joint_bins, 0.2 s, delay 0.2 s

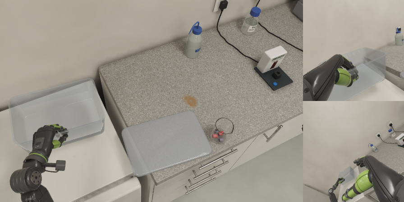R joints 73 34 -15 108 -79 74 -95, 400 -73 463, -33 94 -14, 95 32 -4, 96, tips 15 -12 123, 21 106 124, 4 106 125, -13 107 122, -28 104 102. L joints -4 38 65 105 63 -73 -3, 365 617 127, 60 -11 -79, -73 -49 -48, 0, tips 17 -40 124, 23 -53 126, 7 -49 125, -12 -46 121, -27 -49 109. Torso joints 423. Camera 54 218 990, 53 15 -83, 32 -95 3

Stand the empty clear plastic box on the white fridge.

128 128 128 128 128 128 128 255 128 128 128 128 128 128 128 128 128 128 128 128 128 128 128 127 123 128 125 129 132 120 0 128 128 128 128 128 128 128 128 128 128 128 128 128 128 128 128
